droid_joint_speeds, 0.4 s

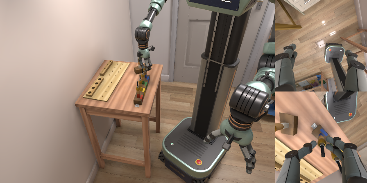R joints -47 38 117 29 -66 -64, 177 -354 111, 0 3 -100, 15 99 3, 24, tips 0 -21 145, 12 21 146, -12 20 146. L joints 22 15 86 15 -108 89, 524 334 253, 0 0 -100, 0 -100 0, 126, tips 0 75 145, 12 -74 147, -12 -74 147. Torso joints 922. Base. Camera 972 410 850, -52 -56 -65, -69 72 -6

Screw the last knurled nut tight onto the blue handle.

[0.07, -0.06, -0.01, -0.02, -0.13, -2.12, 0.81, 0.000, 0.000, 0.000, 0.000, 0.000, 0.000, 0.000, 0.000, 0.000, 0.00, 0.00, 0.00, 0.00, 0.00, 0.00, 0.00, 0.000, 0.000, 0.000, 0.000, 0.000, 0.000, 0.000, 0.000, 0.000, 0.000, 0.000, 0.000, 0.000]
